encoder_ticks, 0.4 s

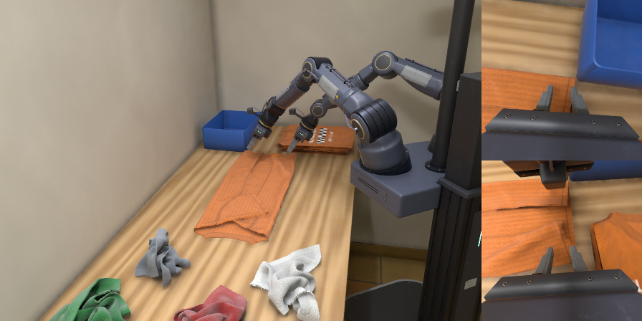R joints -28 84 7 57 -28 21 -4, 586 235 56, 32 44 -84, 81 -59 0, 33. L joints -3 73 -31 56 -28 31 71, 694 382 57, 32 44 -84, 81 -59 0, 34. Torso joints 571. Base. Camera -1003 1009 809, 86 -29 -41, -34 -94 -5
1724,3007,2133,2694,1724,2286,1998,33,2019,2877,1691,2688,1729,2406,2853,34,571,0,0,2048

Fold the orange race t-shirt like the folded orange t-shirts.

1738,3042,2139,2659,1722,2285,1980,40,2034,2917,1690,2642,1732,2412,2856,37,571,0,0,2048
